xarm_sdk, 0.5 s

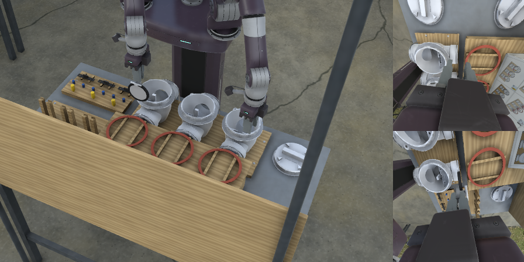R 394 -1 322, 0 -2 -100, 100 1 0, 9. L 408 433 282, 0 0 -100, 99 -17 0, 30. Base. Camera 1531 697 1559, -61 -25 -76, -41 91 3
right.set_servo_cartesian([394.3, -1.1, 322.4, -179.8, 0.9, 90.5])
right.set_gripper_position(77)
left.set_servo_cartesian([408.0, 433.2, 282.3, 179.9, -0.2, 80.5])
left.set_gripper_position(269)
base.move(0.0, 0.0, 0.0)

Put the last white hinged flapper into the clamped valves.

right.set_servo_cartesian([347.3, 109.8, 311.8, -179.8, 0.5, 90.5])
right.set_gripper_position(0)
left.set_servo_cartesian([408.2, 433.3, 282.2, 179.9, -0.2, 80.5])
base.move(0.0, 0.1, 0.0)
